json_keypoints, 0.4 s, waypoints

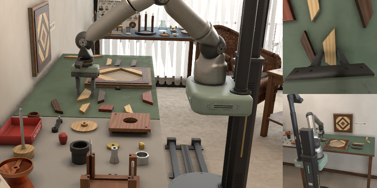R 591 150 21, 0 0 -100, 100 -10 0, 49. Base. Camera 370 1724 569, -1 -94 -33, -100 0 3
{"arm": {"points": [590.9, 150.0, 141.3, 556.2, 153.4, 21.3, 625.4, 146.7, 21.2]}, "base": [0.0, 0.0, 0.000]}

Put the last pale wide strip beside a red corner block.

{"arm": {"points": [590.9, 150.1, 141.4, 566.7, 152.5, 21.4, 615.0, 147.8, 21.4]}, "base": [0.0, 0.1, 0.000]}
